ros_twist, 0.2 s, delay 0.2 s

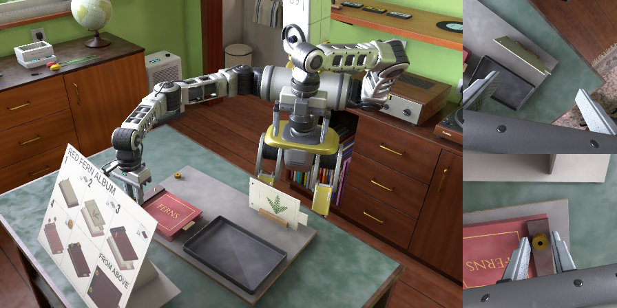R 561 -419 905, 0 0 -100, -30 -95 0, 30. L 465 36 1151, 0 0 -100, 0 100 0, 110. Base. Camera 1416 117 1718, -80 -22 -56, -27 96 1

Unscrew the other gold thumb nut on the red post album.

right_twist: {linear: {x: -0.001, y: -0.002, z: 0.001}, angular: {x: 0.00, y: -0.01, z: -2.21}}
right_gripper: {position: 0.030}
left_twist: {linear: {x: 0.000, y: 0.000, z: 0.000}, angular: {x: 0.00, y: 0.00, z: 0.00}}
left_gripper: {position: 0.110}
cmd_vel: {linear: {x: 0.000, y: 0.000}, angular: {z: 0.00}}
